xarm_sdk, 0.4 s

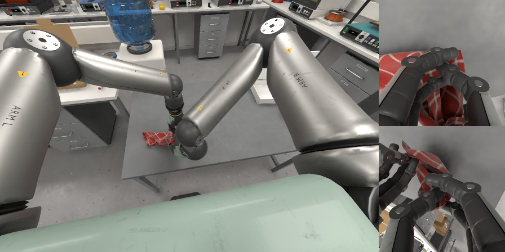R 400 -2 884, 50 24 -83, -87 7 -50, 0, tips 0 -6 143, 23 -12 141, 0 10 149, -23 1 145. L 505 -19 845, 0 -1 -100, -46 -89 1, 0, tips 0 0 143, 23 12 140, 0 -14 148, -23 7 141. Base. Head -10 55. Camera 126 -13 1427, 56 -10 -82, -17 -98 0
right.set_servo_cartesian([400.5, -2.0, 883.9, -149.3, 13.9, -86.4])
right.set_gripper_position(0)
right.move_thumb(0.0, -6.4, 143.3)
right.move_index(23.0, -12.3, 140.7)
right.move_middle(0.0, 10.2, 148.7)
right.move_ring(-23.0, 0.9, 144.7)
left.set_servo_cartesian([505.5, -18.8, 844.9, 179.7, -0.2, -27.2])
left.set_gripper_position(0)
left.move_thumb(0.0, 0.2, 142.9)
left.move_index(23.0, 11.7, 140.3)
left.move_middle(0.0, -14.1, 148.1)
left.move_ring(-23.0, 7.5, 140.7)
base.move(0.0, 0.0, 0.0)
head.move(-10.0, 55.0)

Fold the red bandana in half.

right.set_servo_cartesian([402.5, -2.5, 889.5, -149.2, 13.9, -86.4])
right.move_thumb(0.0, 13.8, 131.2)
right.move_index(23.0, -12.4, 140.7)
right.move_middle(0.0, -9.4, 140.2)
right.move_ring(-23.0, -8.1, 140.1)
left.set_servo_cartesian([527.2, -16.7, 873.5, 179.6, 0.0, -21.1])
left.move_thumb(0.0, -18.9, 130.3)
left.move_index(23.0, 12.2, 140.2)
left.move_middle(0.0, 5.7, 140.6)
left.move_ring(-23.0, 8.7, 140.4)
